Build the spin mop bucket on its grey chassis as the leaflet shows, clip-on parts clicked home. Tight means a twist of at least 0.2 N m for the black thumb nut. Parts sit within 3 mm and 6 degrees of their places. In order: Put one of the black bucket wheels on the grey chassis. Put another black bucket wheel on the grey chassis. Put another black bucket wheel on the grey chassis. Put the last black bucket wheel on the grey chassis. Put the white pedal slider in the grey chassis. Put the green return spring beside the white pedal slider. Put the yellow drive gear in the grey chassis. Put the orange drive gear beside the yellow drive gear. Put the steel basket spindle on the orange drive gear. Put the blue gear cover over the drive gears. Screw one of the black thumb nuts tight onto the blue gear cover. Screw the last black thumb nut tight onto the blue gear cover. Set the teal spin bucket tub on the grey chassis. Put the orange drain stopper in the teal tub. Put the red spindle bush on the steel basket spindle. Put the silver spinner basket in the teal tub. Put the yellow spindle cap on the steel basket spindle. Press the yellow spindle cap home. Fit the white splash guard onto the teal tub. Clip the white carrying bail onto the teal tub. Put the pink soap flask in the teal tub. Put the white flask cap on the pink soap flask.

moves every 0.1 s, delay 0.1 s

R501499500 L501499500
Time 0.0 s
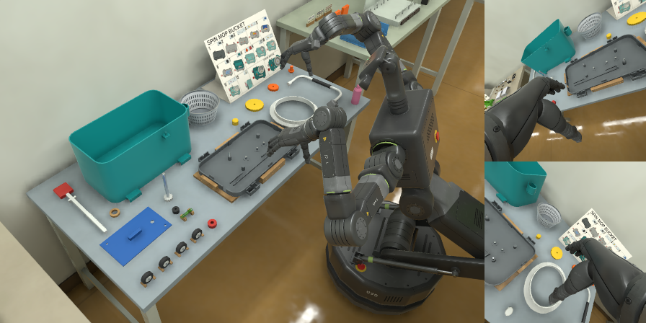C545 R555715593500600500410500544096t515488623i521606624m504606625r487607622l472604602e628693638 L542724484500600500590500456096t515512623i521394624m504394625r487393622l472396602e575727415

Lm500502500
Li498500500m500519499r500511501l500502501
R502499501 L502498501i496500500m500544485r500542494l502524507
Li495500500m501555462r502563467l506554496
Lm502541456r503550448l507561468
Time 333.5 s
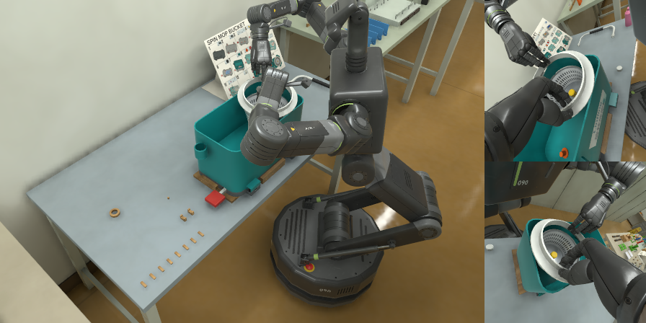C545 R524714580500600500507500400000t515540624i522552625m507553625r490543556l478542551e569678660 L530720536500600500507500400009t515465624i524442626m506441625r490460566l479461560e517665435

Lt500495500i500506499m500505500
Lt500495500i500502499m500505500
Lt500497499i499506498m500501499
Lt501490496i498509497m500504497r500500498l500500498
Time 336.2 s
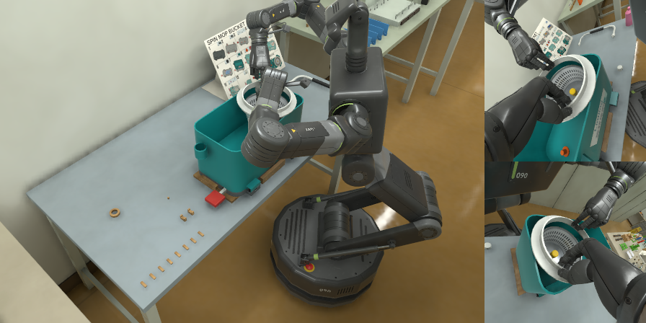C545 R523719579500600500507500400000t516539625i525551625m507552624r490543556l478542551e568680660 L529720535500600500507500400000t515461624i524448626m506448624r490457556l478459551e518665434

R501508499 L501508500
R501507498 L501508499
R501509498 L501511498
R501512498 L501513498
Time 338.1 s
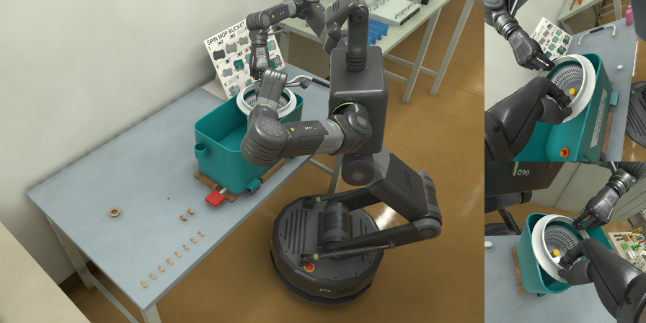C545 R523721579500600501507501400000t515538625i524551625m507552624r490543556l478542551e569680660 L528721536500600500507500400000t515461624i524448626m506448625r490457556l478459551e517665434

Rt500499500i500502500m500502500 Lt500501500i499498500m500498500
R501499499t500499500i500503500m500503500 Lt500502500i499498500m500498500
Rt500499499i500503500m500503500 Lt500502500i499497500m500497500
Rt500493499i500510500m500509500r500500503l500499503 Lt500508500i500488500m500492500r500502504l500500502
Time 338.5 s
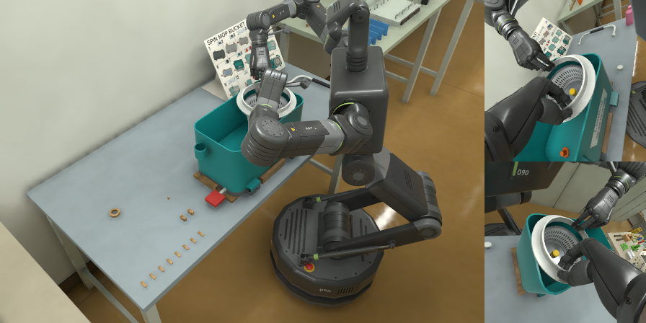C545 R523720579500600500507500400003t515535625i524553625m507554624r490543556l478542551e569680660 L529721536499600500507500400003t515464625i524446626m506446625r490457556l478459551e517665434

Rr500499504 Lt500506500i500490499m500492500l500501503
Rt500496500m500506501r500498507l501498506 Lt500504500i500494499r500502507l501502506
Rt501500500l500499503 Ll500501503
R501498499t500501500r500501503l500500503 L501498499t500501500i500499500m501498500
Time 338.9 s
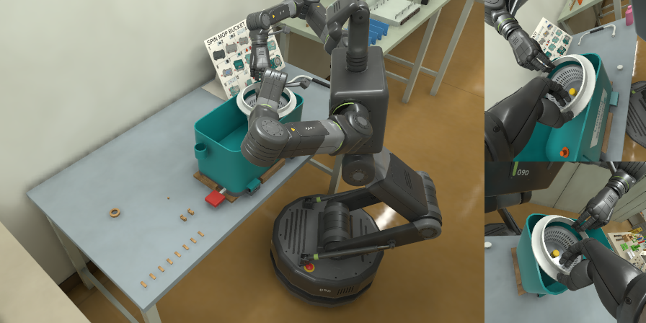C545 R524720579500600500507500400018t515529624i524562625m507562625r490541560l478540554e569680660 L529721535500600500507500400018t515470625i523436626m506438625r490459560l478460554e517665434

R501490499t500501500r500500502l500500502 L501489499t500505500i500495500m501494500r500500502l500500502
R502481502r500500502 L499479501r500500502
R506481517500503500500 L492470510498498500500i500497500r500500502
R511488534500507500500l501500501 L483470520496495499500r500500502l500500502
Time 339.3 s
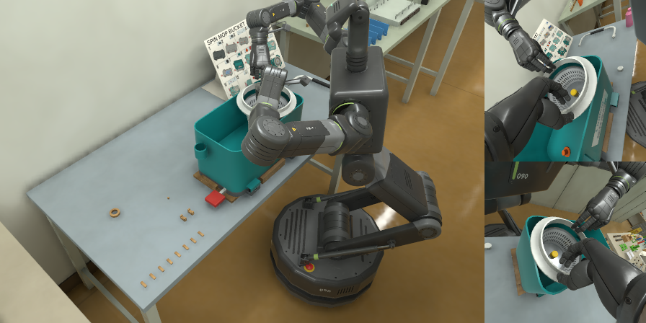C545 R524717579500600500508500400018t515530624i524563625m507563625r490541564l478540558e569679660 L528717536500600500507500400026t515473625i523432625m507433625r490459564l478460557e518664434

R515494546500509500500r500499501 L474479531495493499500
R516498550500510500500 L468491537495492499500e489485542
R516499550500511500500l500499501 L465501539495491499500l501501501
R515499548500511500500 L464504539495491499500
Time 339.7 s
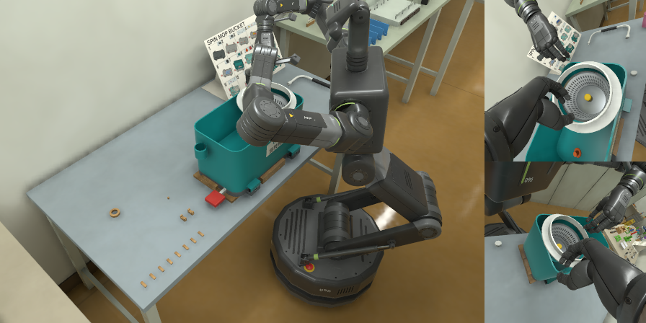C545 R528714595500600500496500400018t515530624i524563625m507563625r490540566l479540559e585683665 L518708546502600493515493401028t515475624i523432625m507431625r490459566l478460559e514657447

R514498544500510500500 L465507537495491499500
R513499541501509500500 L465511536494491499500
R511499533501507499500 L467517535495491499500e493505549
R509499526501505499500 L469523533495491499500e495508547
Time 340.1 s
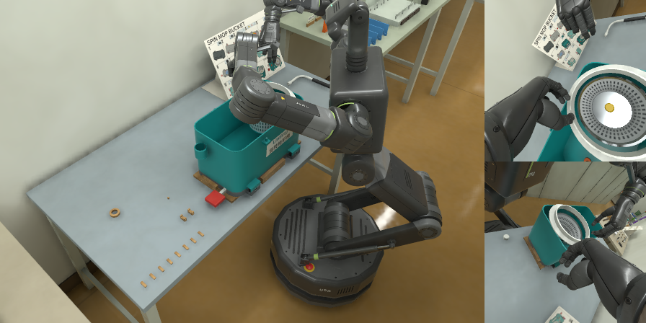C545 R534714614499600500482499402018t515530624i524563625m507563625r490540566l478539560e602689667 L504711562505599486527485405028t515475625i523432625m507431625r490460566l479461560e509657467

R505499514 L475530527496492500500e496511541
L481534519496493500500
L489532510497495500500
L495527504498496500500
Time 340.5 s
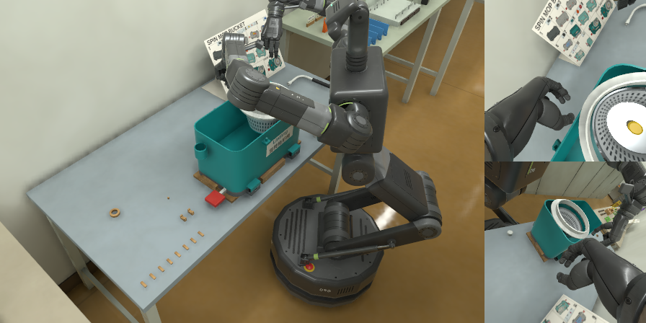C545 R536714622500600500477500403018t515530624i524563625m507563625r490540566l478539560e607691667 L493723574509597479537477410028t515475625i523432625m507431625r490460566l479461560e507661483

L499515501
hold
hold
L501499499
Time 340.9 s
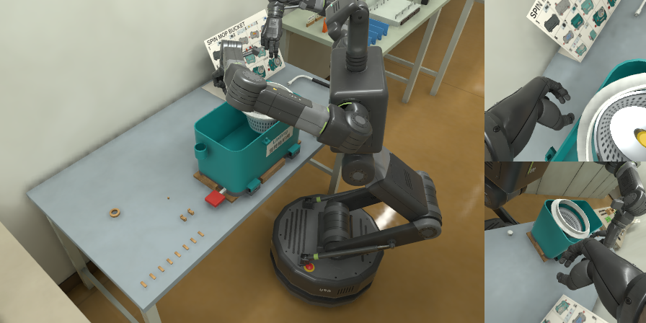C545 R536714622500600500477500403018t515530624i524563625m507563625r490540566l478539560e607691667 L491730575510597478541476412028t515475625i523432625m507431625r490460566l479461560e506665486

R501499499
B500500498
B501499492
B501498483
B502497473
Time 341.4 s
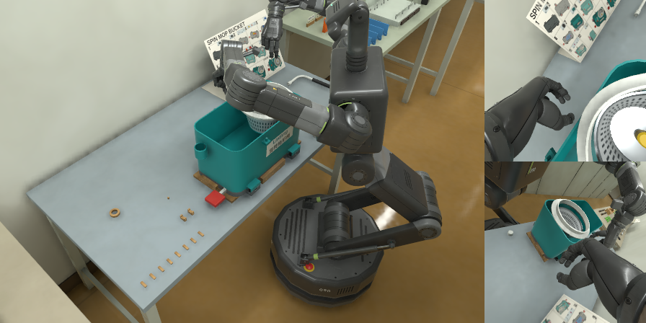C545 R537714622500600500476500403018t515530624i524563625m507563625r490540566l478539560e608691667 L492730576510597478540476412028t515475625i523432625m507431625r490460566l479461560e506665487

B502495463
B503494454
B504493446
B504493439
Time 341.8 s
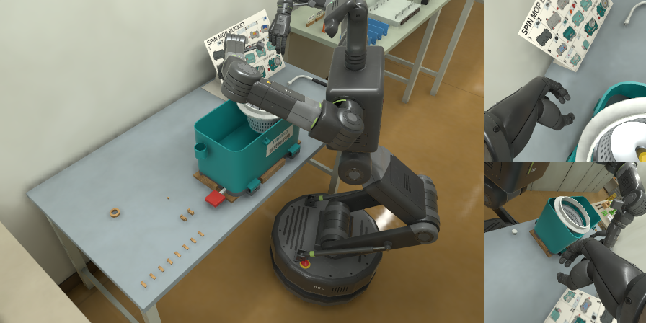C545 R546714631500600500467500406018t515530624i524563625m507563625r490540566l478539560e621691668 L496730589508597477531476408028t515475625i523432625m507431625r490460566l479461560e502665499

B504492433
R501498498500500501500 B504491428
R501498498 B505490422
B505489418
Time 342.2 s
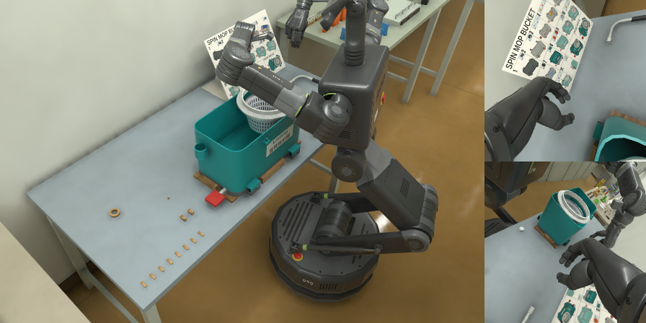C545 R564714643500600500450500413018t515530624i524563625m507563625r490540566l478539560e646691666 L508730611503597476513476404028t515475625i523432625m507431625r490460566l479461560e497665522

B506489415
B506489414
B505489414
B505489413
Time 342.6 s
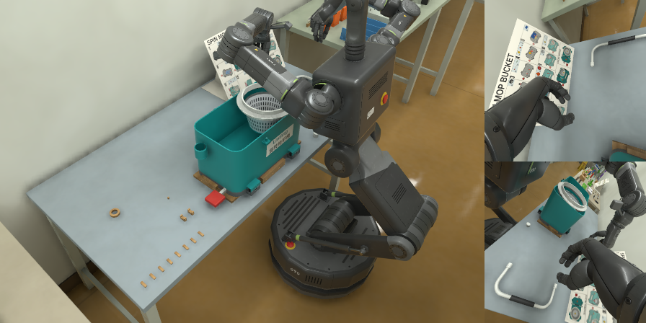C545 R592714654499600500431500428018t515530624i524563625m507563625r490540566l478539560e676691657 L530730637497597476490476404028t515475625i523432625m507431625r490460566l479461560e497665553

B505490415
B505490417
B505490422
B505490427
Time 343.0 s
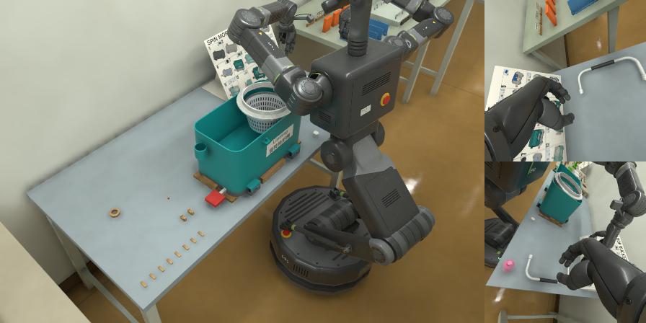C545 R621714658499600500416500447018t515530624i524563625m507563625r490540566l478539560e704691641 L557730656492597477467476409028t515475625i523432625m507431625r490460566l479461560e505665582

B504491432
B504492438
B503494446
B503495454
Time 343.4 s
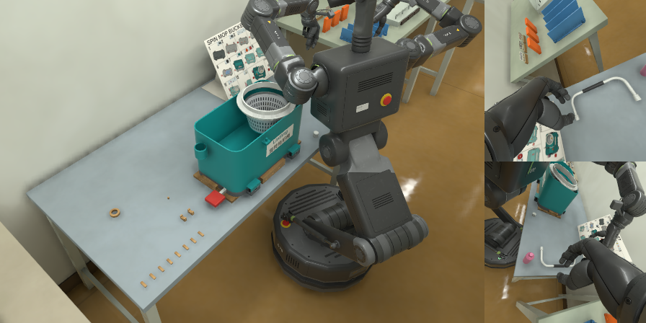C545 R645714656500600500407500464018t515530624i524563625m507563625r490540566l478539560e723691623 L582730667487597479450476417028t515475625i523432625m507431625r490460566l479461560e517665604

B502496463
B502496472
B501497482
B501499491
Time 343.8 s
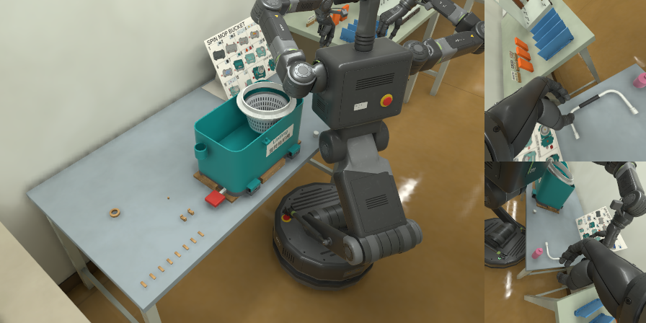C545 R658714653500600501403500475018t515530624i524563625m507563625r490540566l478539560e732691611 L596730670485597481441476423028t515475625i523432625m507431625r490460566l479461560e525665616

hold
hold
hold
hold
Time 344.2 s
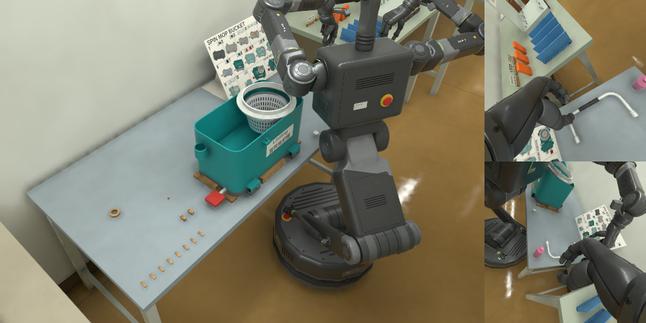C545 R660714652500600500403500476018t515530624i524563625m507563625r490540566l478539560e733691609 L598730671485597481440476424028t515475625i523432625m507431625r490460566l479461560e526665617

hold
L501512499
L502527498
L503542498
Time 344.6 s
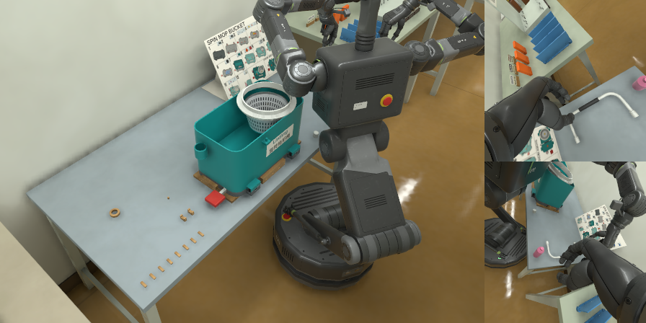C545 R660714652500600501403500476018t515530624i524563625m507563625r490540566l478539560e733691609 L599731671485597481440476424028t515475625i523432625m507431625r490460566l479461560e526666618

L502547499e507522509
L502551498e508524509
L500551498e508523508
L500549498
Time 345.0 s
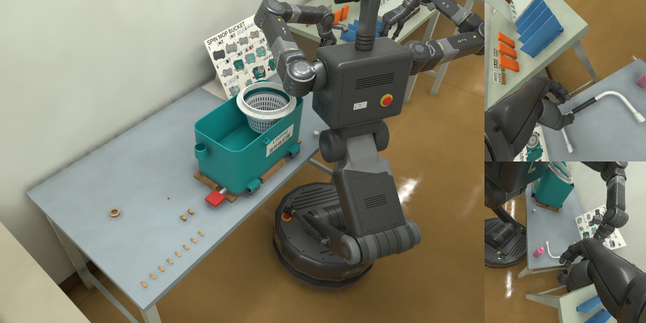C545 R660714652500600501403500476018t515530624i524563625m507563625r490540566l478539560e733691609 L600750671485597481440476424028t515475625i523432625m507431625r490460566l479461560e528674621

L499544499
L499535499
L499526499
L500514499
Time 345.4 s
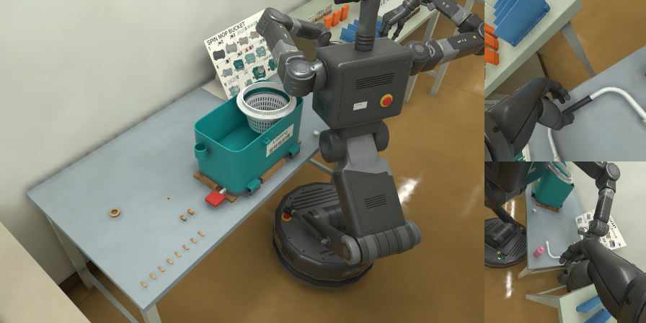C545 R660714652500600500403500476018t515530624i524563625m507563625r490540566l478539560e733691609 L600769670485597481440475424028t515475625i523432625m507431625r490460566l479461560e530684623

hold
hold
L499498499500501500500
hold
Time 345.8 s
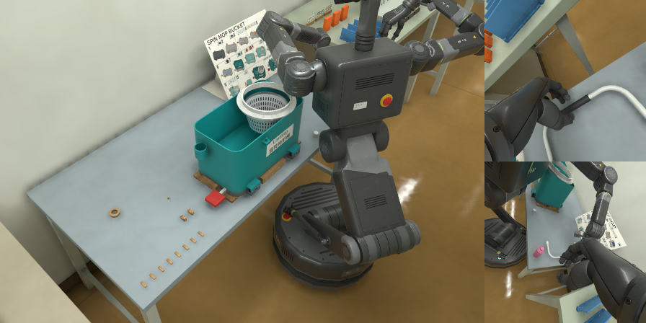C545 R660714652500600501403500476018t515530624i524563625m507563625r490540566l478539560e733691609 L600773670485597481440476424028t515475625i523432625m507431625r490460566l479461560e531687624

L499499499500500500500
L500503499
L500510499
L500515499e501516501
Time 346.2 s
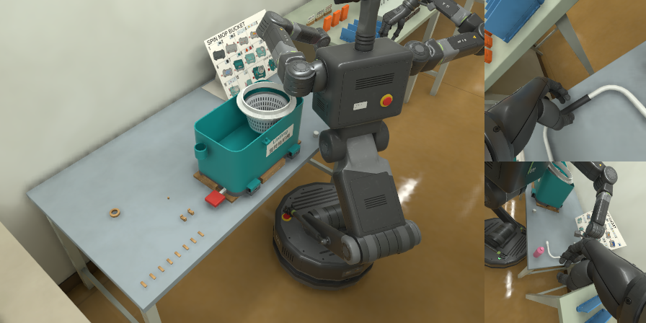C545 R660714652500600501403500476018t515530624i524563625m507563625r490540566l478539560e733691609 L600773670485597481439476424028t515475625i523432625m507431625r490460566l479461560e531687624

L499516499e500519501
L499513499
L499509500
L500505499
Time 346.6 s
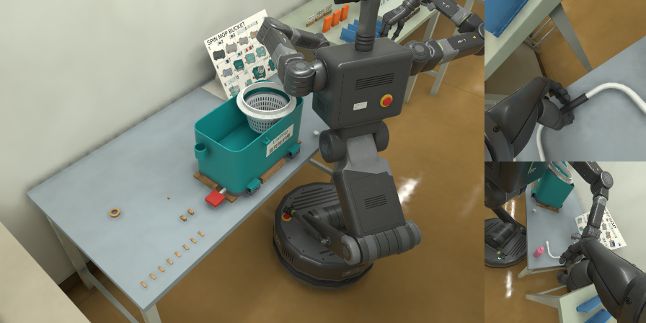C545 R660714652500600500403500476018t515530624i524563625m507563625r490540566l478539560e733691609 L600780670485597481439475424028t515475625i523432625m507431625r490460566l479461560e531694624

hold
L499501498
hold
Li501498500
Lt500497500i501501500m500502500
Lt500494500i501504500m500505500
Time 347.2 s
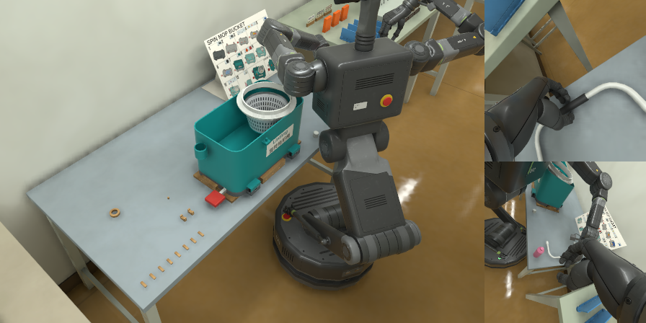C545 R660714652500600500403500476018t515530624i524563625m507563625r490540566l478539560e733691609 L600781671485597481439476424028t515475625i523433625m507431625r490460566l479461560e531694624

Li500503500
Lt500495500i500503500m500505500
Lt500495500i500503501m500505500
Lt500495500m500505500
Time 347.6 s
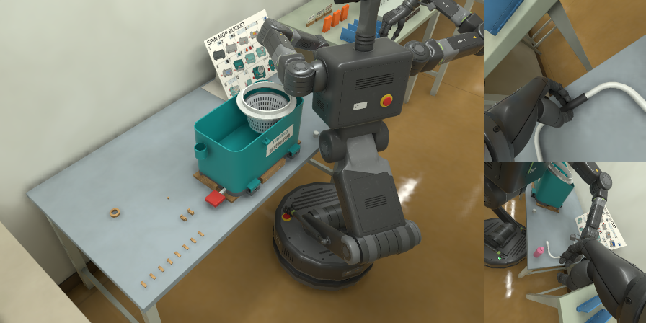C545 R660714652500600500403500476018t515530624i524563625m507563625r490540566l478539560e733691609 L600781671485597481439476424016t515468625i524437625m507437625r490460566l479461560e531694624

Lt500500499m499500500
Lt501491497i499502499m499503498r500500499l500499499
Lt502483494i499505497m499507496r500500497l500500497
Lt502477492i498508497m500510496l501500497
R497499505 L499493499t502479493i499509497r500500497l501500497
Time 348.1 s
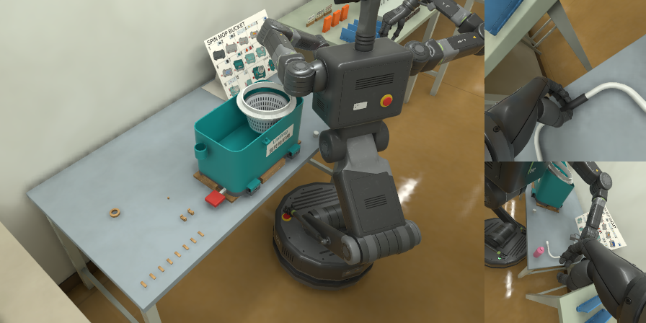C545 R660714652500600500403500476018t515530624i524563625m507563625r490540566l478539560e733691609 L600781670485597481439476424012t515466624i523439625m506439625r490460564l479461558e531694624

R494499517 L500481499501501499500r500500497l501499497
R491499531 L500465499504502495500t502481493m499510496r500500497
R489499541 L498452498507503490500r500500497l500500498e474476491
R487499544500500499500 L497445496508504487500r500500497l500500498e467475487
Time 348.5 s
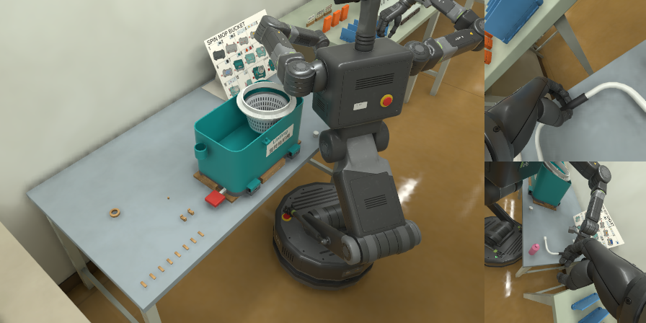C545 R658714661500600500403500476018t515530624i524563625m507563625r490540566l478539560e730689615 L600772670488598485437481425012t515465624i524439625m506438625r490460561l479460555e528691623

R487499542 L497445494509505486500e466480485
R490500537 L498448492509506485500r500499497l500499498e465486483
R492499530 L497450492510506485500e467489482
R495499519 L497450491510505484500e469492481
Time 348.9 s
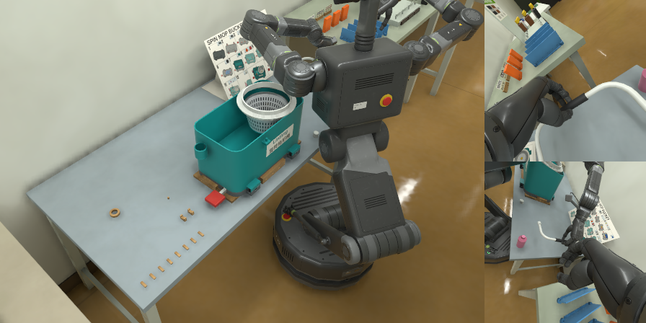C545 R653714678500600500403500476018t515530624i524563625m507563625r490540566l478539560e722686628 L600751669508600498430504429012t515465624i524439625m506439625r491459558l479460552e514682617

R497499508 L497453490510505485500r499499499l500499499
L497453489509505485500
L497455488509506485500
L497455488510506484500r500498499e476503481
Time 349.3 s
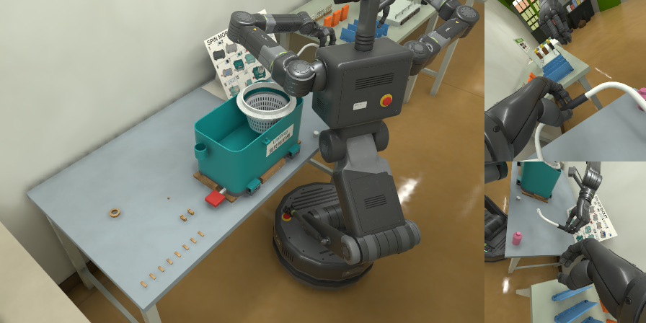C545 R652714682500600500403500476018t515530624i524563625m507563625r490540566l478539560e719685631 L600731666529595511429529436012t515465624i524439625m506439625r490458556l478459551e502680609

L497455487510505485500e478502481
L497453486510505485500e481501482
L497452485509506485500
L497454485509505485500
